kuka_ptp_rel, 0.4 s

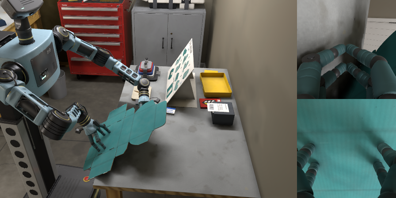R joints 70 22 -123 117 18 -76 23, 373 -41 809, 56 6 -83, -11 99 0, 100, tips 19 -58 131, 19 58 131, -19 57 131, -19 -58 131. L joints 41 35 -61 55 136 -55 78, 556 128 843, 22 -89 -41, 10 -39 91, 0, tips 19 5 131, 19 -8 130, -19 -7 130, -19 6 130. Torso joints 747. Base. Camera 824 -1050 1826, -17 80 -58, 98 20 -1

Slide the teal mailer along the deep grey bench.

R: PTP_REL {A1 3.57, A2 1.20, A3 4.61, A4 -3.06, A5 17.13, A6 6.44, A7 -10.26}
R: GRIP(96.0)
R: SET_middle({middle_x 0.0, middle_y 1.7, middle_z -1.0})
R: SET_ring({ring_x 0.0, ring_y 0.1, ring_z -1.1})
L: PTP_REL {A1 0.57, A2 -1.85, A3 0.00, A4 -1.48, A5 -0.83, A6 -0.35, A7 0.24}
